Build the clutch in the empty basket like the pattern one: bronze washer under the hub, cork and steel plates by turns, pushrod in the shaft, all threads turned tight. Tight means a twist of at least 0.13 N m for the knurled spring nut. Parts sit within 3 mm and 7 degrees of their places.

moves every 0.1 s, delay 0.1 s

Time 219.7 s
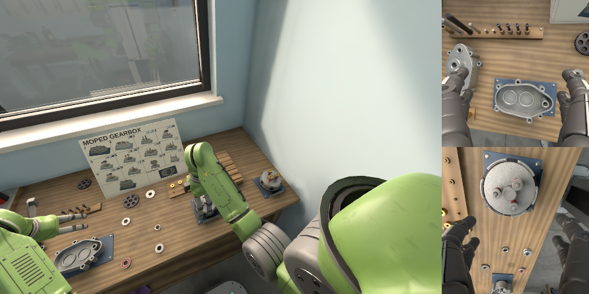C547 R482666327488599492552499415121t519433648i518570648m482570648r482430648e535623272 L367658297471591531590515542126t518574647i518426647m482426647r482574647e440627231

Rt500496499
B499500499
B494498496
B488496491
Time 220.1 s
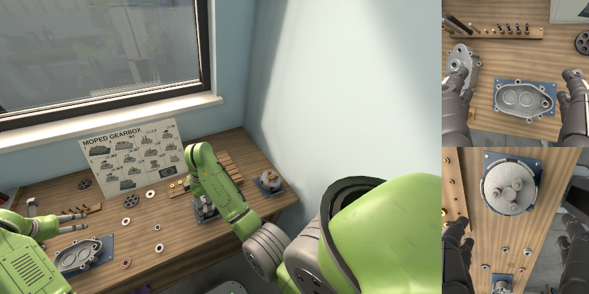C547 R483666327488599492552499414126t518426646i518574647m482574647r482426647e535623271 L367658297471591531590515542126t518574647i518426647m482426647r482574647e441627230

B486495490
hold
hold
hold
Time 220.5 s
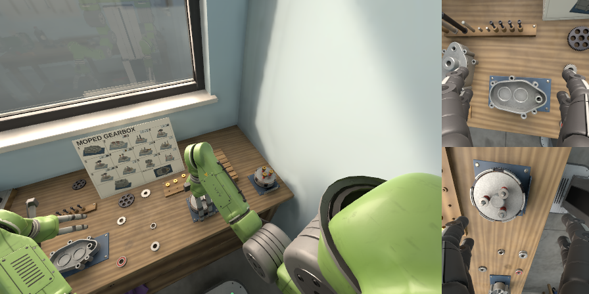C547 R482666327488599492552500415126t519426646i518574647m482574647r482426647e534623272 L367657297471591531590515542126t518574647i518426647m482426647r482574647e440627231

hold
hold
hold
hold
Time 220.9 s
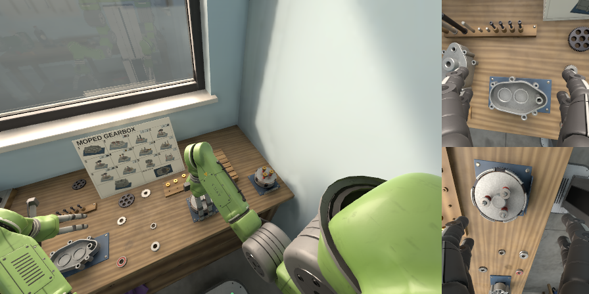C547 R483666327488599492552499414126t519426646i518574647m482574647r482426647e535623271 L368658297471591530590515542126t518574647i518426647m482426647r482574647e441627230

hold
hold
hold
R498498502t500502500i500499500m500499500r500501500
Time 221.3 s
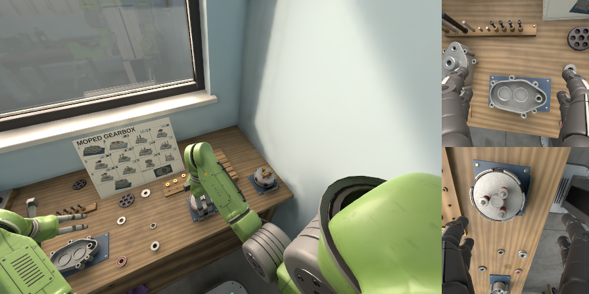C547 R482666327488599492552500415126t519426646i518574647m482574647r482426647e534623273 L367658298471591531590515542126t518574647i518426647m482426647r482574647e440627231

R497495502500501500500t500508500i500493500m500493500r500507500
R493496504500503501500t500512500i500488500m500488500r500512500
R490499507499505501500t500511500i500489500m500489500r500511500
R487502510499506502500t500508500i500489500m500489500r500510500
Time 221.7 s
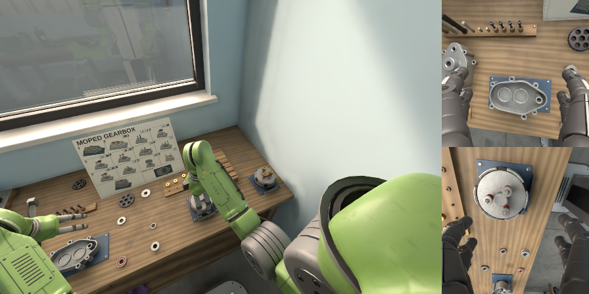C547 R481665328488599492550500414116t518434647i518566647m482567647r482433647e534623273 L367658297471591531590515542126t518574647i518426647m482426647r482574647e441627230

R485504511500507502500t500506500i500489500m500489500r500510500 L501499499
R484506512500507502500t500504500i500489500m500489500r500510500
R484506512500507502500t500505500i500489500m500489500r500510500
R484506511500507502500t500507500i500489500m500489500r500511500
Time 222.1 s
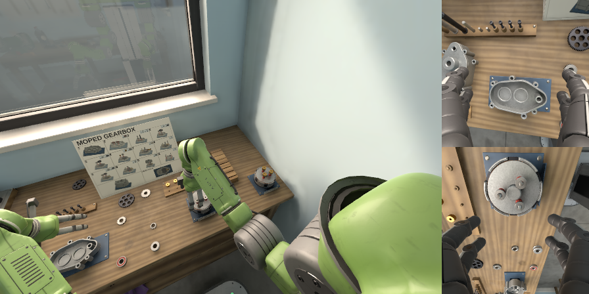C547 R474667333485599492542499409093t518444647i518552647m482553647r482446647e529624279 L367658297471591531590515542126t518574647i518426647m482426647r482574647e440627230

R484506511500507502500t500508500i500489500m500489500r500511500
R485506511500506502500t500508500i500489500m500489500r500511500
R485505512500506502500t500508500i500488500m500488500r500511500
R485506512500507502500t500509500i500488500m500488500r500512500
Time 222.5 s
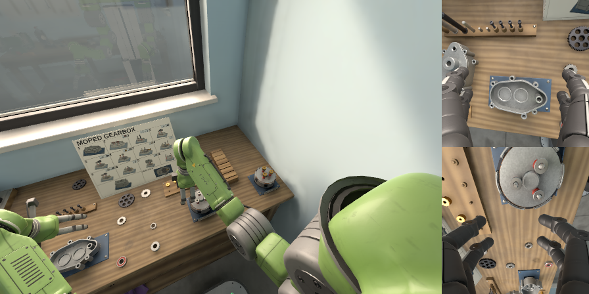C547 R466670339482598493532499405068t518454647i518538647m482538647r482461647e524626285 L367658297471591531590515542126t518574647i518426647m482426647r482574647e441627230

R485506512500507502500t500508500i500488500m500488500r500512500
R485506511500507502500t500511500i500493500m500493500r500513500
R485505511500507503500t500512500i500494500m500494500r500506500
R485506511500507503500t500512500i500496500m500495500r500505500
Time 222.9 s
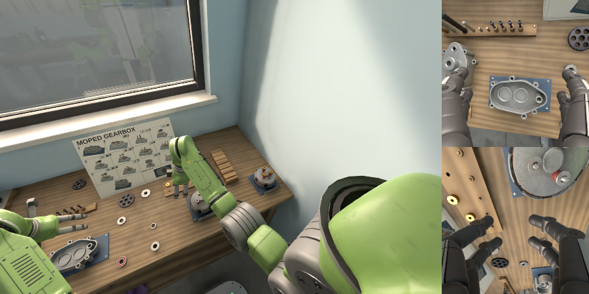C547 R460672344479598494523499403046t518464647i518526647m482526647r482473647e521626288 L367658297471591531590515542126t518574647i518426647m482426647r482574647e441627230

R485506512500507502500t500502499i500496499m500496499r500504499
R485506512500507502500t500504498i500491497m500491497r500510497
R485505512501507502500t500505500i500499500m500499500r500501500e490503510 Le499499501
R485505511501507502500t500504500i500497499m500497499r500503499
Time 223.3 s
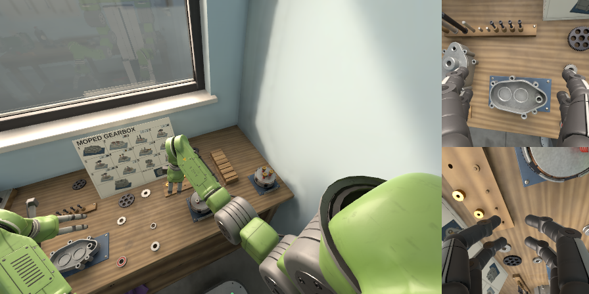C547 R453675349476597496513499401031t518473646i518520646m482520646r482480646e517626293 L368658297471591531590515542126t518574647i518426647m482426647r482574647e441627230

R485505511500507502500t500505499i500494498m500494498r500505498
R485505511500506503500t500501501i500503501m500503501r500497501
R485506511501506502500t500501501
R486506512501507502500
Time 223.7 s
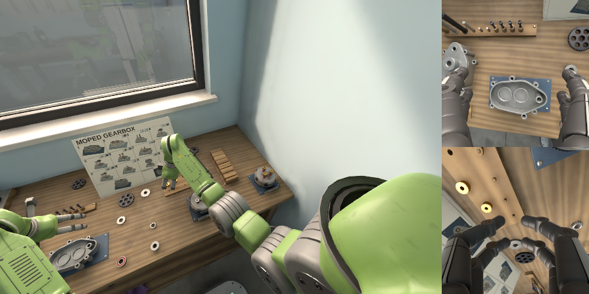C547 R446677354473596498503499400021t518479646i518516645m482516645r482484645e513625297 L368657297471591531590515542126t518574647i518426647m482426647r482574647e441626230

R485506512500507502500
R486506511500507502500r500499500
R486506511501507502500
R489507509501506502500
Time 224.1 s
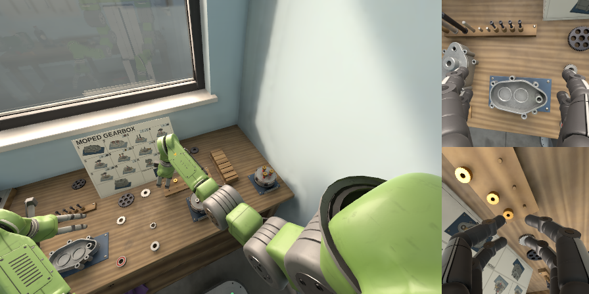C547 R440680360471596501494499400027t518479647i518522647m482522647r482479647e508623301 L368657297471591531590515542126t518574647i518426647m482426647r482574647e441626230

R492507506501504502500
R496506502
R499503500
hold
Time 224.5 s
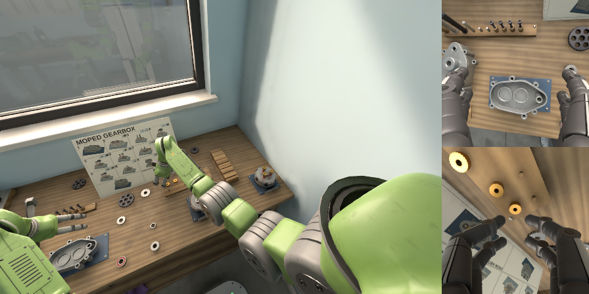C547 R436683363470595504487500401027t518479647i518522647m482522647r482479647e506622302 L368657297471591531590515542126t518574647i518426647m482426647r482574647e441626230

R502499500
hold
hold
R502503499
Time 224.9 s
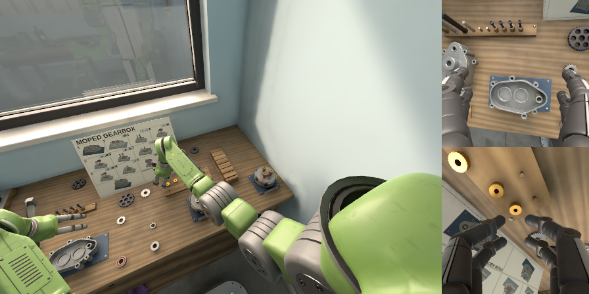C547 R436683363469595504487500401027t518479647i518522647m482522647r482479647e506622302 L368657297471591531590515542126t518574647i518426647m482426647r482574647e441626230

R502508498
R502512498
R502514498
R502510499
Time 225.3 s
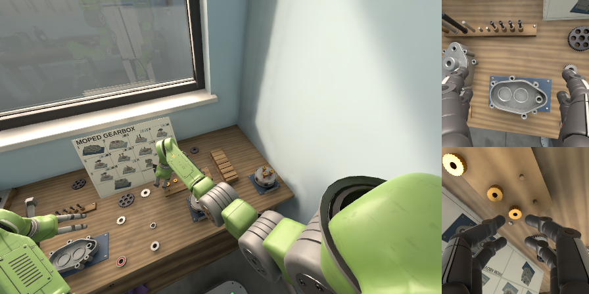C547 R436687363470595504487500401027t518479647i518522647m482522647r482479647e506623302 L368657297471591531590515542126t518574647i518426647m482426647r482574647e441626230

R501505500
hold
hold
hold
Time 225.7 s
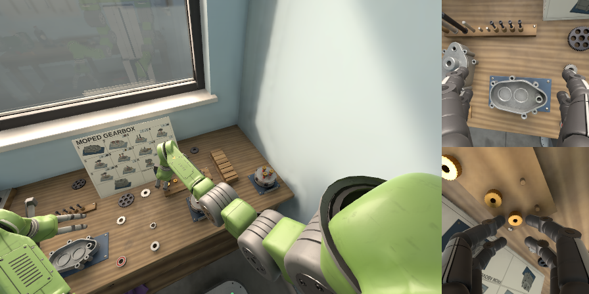C547 R436689363470595504488500401027t518479647i518522647m482522647r482479647e506624303 L368657297471591531590515542126t518574647i518426647m482426647r482574647e441626230

Rt500503500i500497500m500497500r500503500
Rt500505500i500495500m500495500r500506500
Rt500505500m500494500
Rt500505500i500495500m500494500r500506500
Rt500504500i500495500
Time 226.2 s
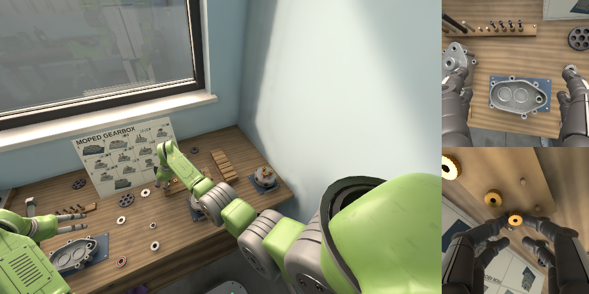C547 R436689363470595504487500401019t518483647i518518647m482517647r482484647e506624303 L368657297471591531590515542126t518574647i518426647m482426647r482574647e441626230

Rt500504498i500495498m500495498r500506498
Rt500510496i500485494m500486494r500514494
Rt500515493i500478490m500480490r500520490
R502499498t500513494i500481492m500485493r500514493
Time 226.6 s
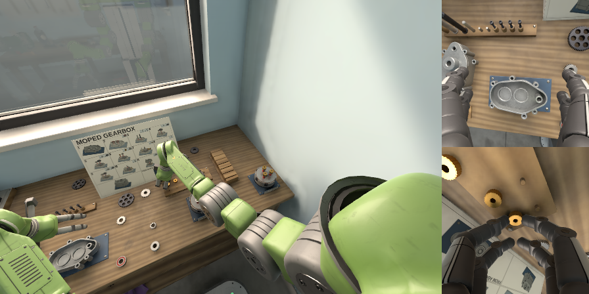C547 R436689363470595504487500401014t518486646i518516646m482507644r482494644e506624303 L368657297471591531590515542126t518574647i518426647m482426647r482574647e441626230

R504495497500496500500m500489495r500510495
R508488494500489500500t500511496i500485494m500493497r500507497
R518477489500475500500t500506498i500491497m500499500r500501500
R528468483500461500500i500492497
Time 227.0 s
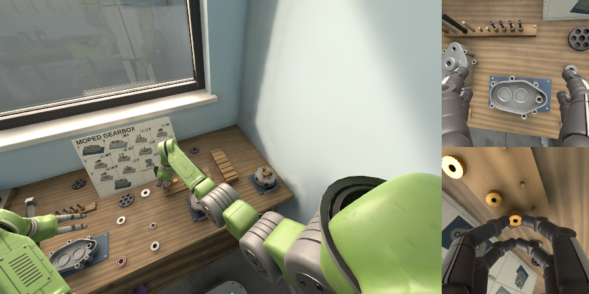C547 R438686361470595500499500400013t518486646i518515646m482506643r482494643e507624302 L368657297471591531590515542126t518574647i518426647m482426647r482574647e441626230

R535462479499450500500t500507497i500491497m500498499r500502499
R540461477499444500500t500508497i500489496m500496498r500504498
R542467477499442500500t500509497i500488496m500495498r500505498
R542475477499442500500t500510496i500487495m500494497r500506497
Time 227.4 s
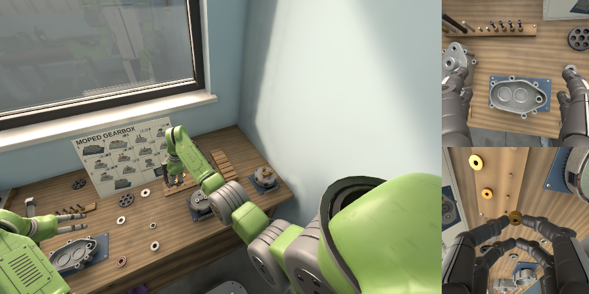C547 R453671352476595481566501424014t518486646i518516646m482507644r482494644e512620302 L367657297471591531590515542126t518574647i518426647m482426647r482574647e441626230

R542485478499442499500i500485495m500493497r500507497
R543492479499441499500i500486495
R544497480499442499500m500494498r500506498e506477488 Le499501501
R544499481500442499500t500509497i500487495m500495498r500505498e508487482 Le499502501
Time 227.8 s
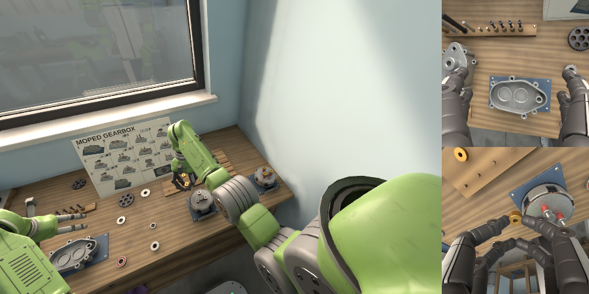C547 R471666343499595470600501498014t518486646i518516646m482506643r482494643e516609299 L368657297471591531590515542126t518574647i518426647m482426647r482574647e441626230

R543500482500442499500
R541501483500444499500t500508497i500488496m500496498r500504498e513499474
R535502487499453498500i500489496m500497499r500503499e513506476
R525503491499466498500t500507497i500490496r500502499e511505482
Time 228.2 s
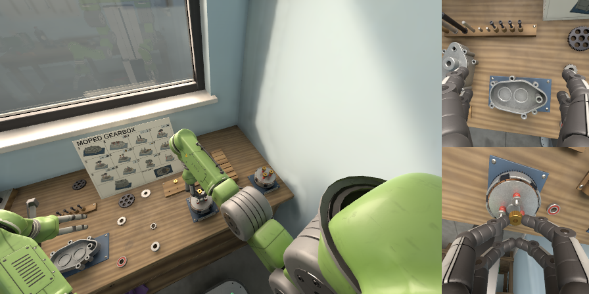C547 R490667335522595480566500575014t518486647i518516646m482507644r482494644e523608287 L367658297471591531590515542126t518574647i518426647m482426647r482574647e440628231

R514503496500481499500m500498499e506500490
R506503498500492499500t500505498i500492498m500499500r500501500e502500497
Rt500503499i500495499m500502501r500498501e499500500
hold
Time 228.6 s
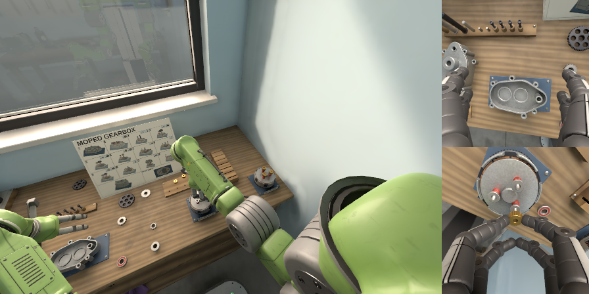C547 R493669334526595484552500586015t518486647i518516647m482507644r482493644e525609284 L367658297471591531590515542126t518574647i518426647m482426647r482574647e440628231

hold
Ri500494498
hold
hold
R501501499
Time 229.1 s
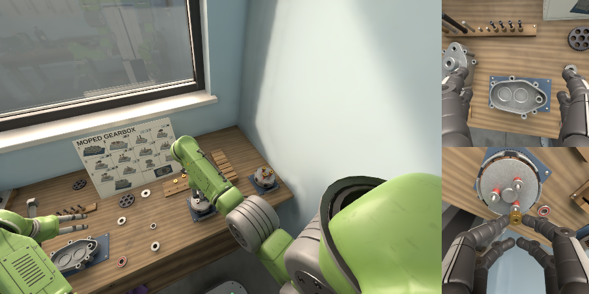C547 R493669334527595484552500586015t518485647i518516647m482508645r482492645e525609284 L367658297471591531590515542126t518574647i518426647m482426647r482574647e440628230

R501502499
R501504499
R502505499
R502506499
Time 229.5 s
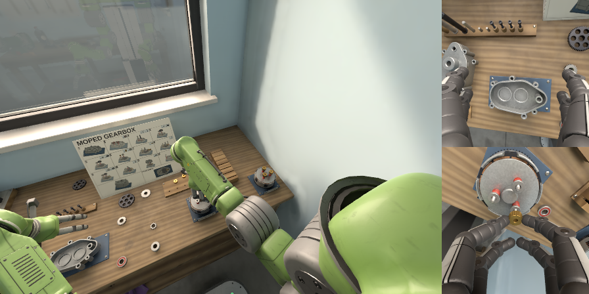C547 R493670334527595484552500585015t518485647i518516647m482508645r482492645e525610283 L367658297471591531590515542126t518574647i518426647m482426647r482574647e440628230

R501505500
hold
hold
hold
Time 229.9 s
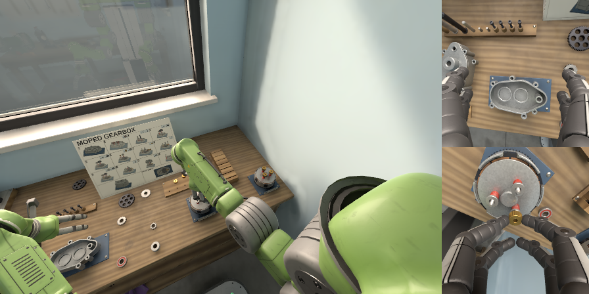C547 R493672334527595484552500586015t518485647i518516647m482508645r482492645e525611284 L367658297471591531590515542126t518574647i518426647m482426647r482574647e440628230

R500499498500513500500
R500500497500527500500
R498500496500542501500
R497499496500553501500
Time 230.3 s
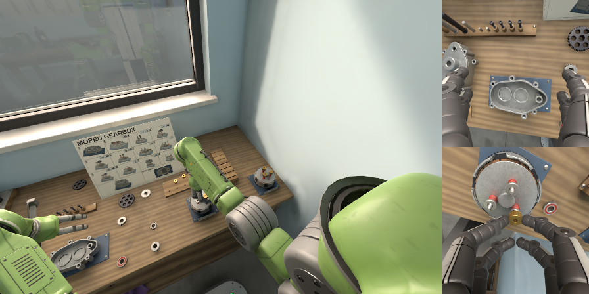C547 R493672333522595478572500569015t518485647i518516647m482508645r482492645e525611285 L367658297471591531590515542126t518574647i518426647m482426647r482574647e441628230

R496500497500559500500e510513502
R496500498500560500500e512514498 Le499500501
R496499499500560500500t500505498
R496500501500560500500i500493497m500499499r500501499
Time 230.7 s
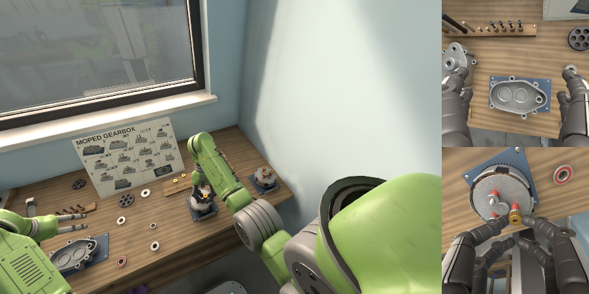C547 R490671332497595469600500491015t518485647i518516647m482508645r482492645e529616285 L367657297471591531590515542126t518574647i518426647m482426647r482574647e440627230

R496500502500560500500t500507498i500492497m500498499r500502499
R496500503500560500500i500491497m500497499r500503499
R497499504500560500500t500508497i500490497m500496499r500504499e512524479
R498499504499560500500i500491497
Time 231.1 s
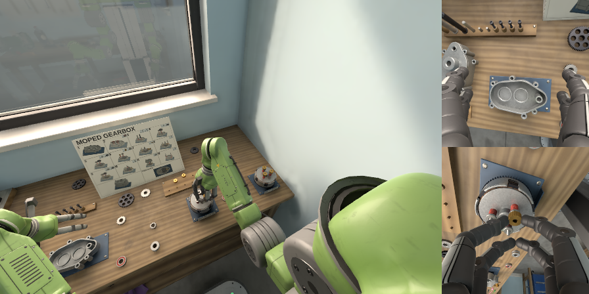C547 R487671334475595483558500418014t518485647i518515646m482507644r482493644e535631279 L367657297471591531590515542126t518574647i518426647m482426647r482574647e440627230

R499499505500560500500t501507497i500492497m500498499r500502499
R501499505500560500500i499493497m500499499r500501499
R502499505500560500500t501506498i499494498m500500499r500500499
R503500505500560500500t500506498i499494498
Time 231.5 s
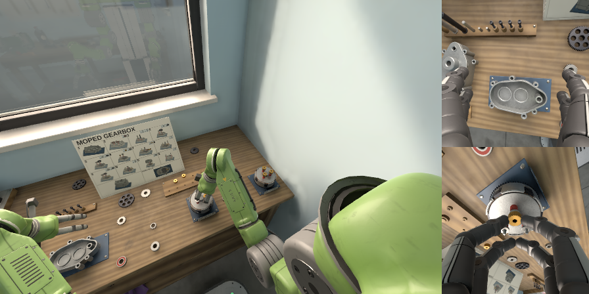C547 R486672337470595507475500403014t518485647i518515646m482507644r482493644e539640270 L367658297471591531590515542126t518574647i518426647m482426647r482574647e440627230

R504499504500560500500t500507497i499492497m500498499r500502499
R505499503500561500500t500509497i499490497m500496499r500504499
R506500503500560500500t500510496i499489496m500495498r500505498
R506499501501560500500i499488496m500495498r500505498
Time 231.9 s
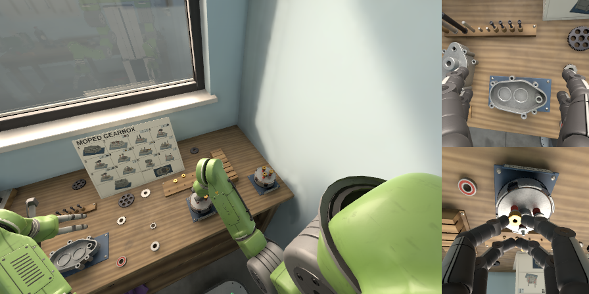C547 R488672340486595527409499458014t518485647i518515646m482507644r482493644e539644266 L367658297471591531590515542126t518574647i518426647m482426647r482574647e440627230

R506499500500560500500t500508497i499489496
R506500499500560500500i499490496m500497499r500503499
R506500497500560500500i499490496
R505499496500560500500t501507497i499490496m500498499
